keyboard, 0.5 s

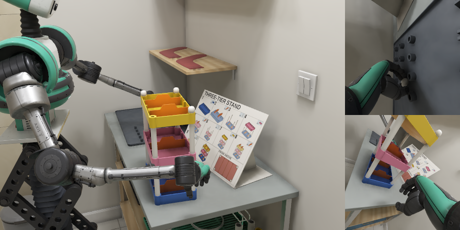R 39 566 880, 7 95 30, 22 -31 93, 29, tips 15 25 124, 21 69 125, 4 69 125, -12 70 122, -28 72 109. L 3 671 1708, 28 80 54, -89 0 46, 26, tips 15 -26 125, 23 -67 126, 7 -67 126, -10 -40 66, -22 -39 59. Base. Camera 694, -1 34 94, 100 4 0

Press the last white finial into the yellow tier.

L> x24 thumb 0 -6 -1 index 0 5 -1 middle 0 3 -1 ring 0 0 -1
